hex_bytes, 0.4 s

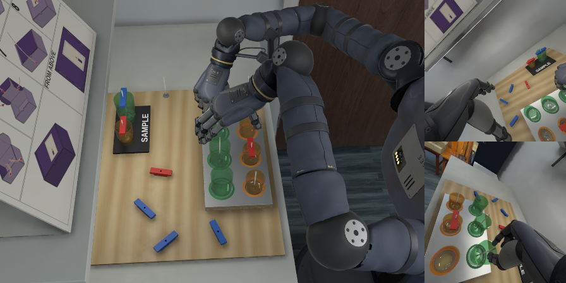R 6 1009 821, 1 100 0, -50 0 -87, 7, tips 15 31 125, 15 62 125, 6 44 74, -10 40 66, -21 39 59. L 32 795 607, 0 100 0, 100 0 10, 96, tips 15 12 123, 21 -106 124, 4 -106 125, -13 -107 122, -28 -104 102. Camera 1140, 0 81 58, 100 0 0

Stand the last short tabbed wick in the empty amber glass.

6857837B97F27E783DEC8800800800800800800800800800800800800800800800800800800800800800000800800800800800800800800800800800800800800800
